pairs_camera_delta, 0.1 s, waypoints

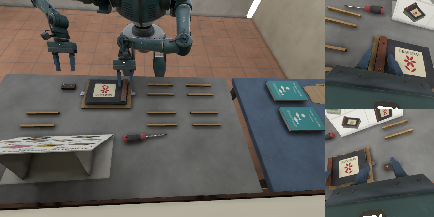R -477 -196 766, -2 97 26, -100 -1 -5, 59. L -198 -129 828, -1 99 15, -100 0 -7, 48. Base. Camera 1583, 7 -52 -85

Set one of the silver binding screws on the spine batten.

R: position x=-9 y=+6 z=+7 rotation rx=+6.1 ry=+12.7 rz=+5.1 grip=-37 | L: position x=+69 y=-14 z=-7 rotation rx=+0.3 ry=-0.3 rz=+0.1 grip=+12 | base forward=+0 left=+1 turn_left=+0.0
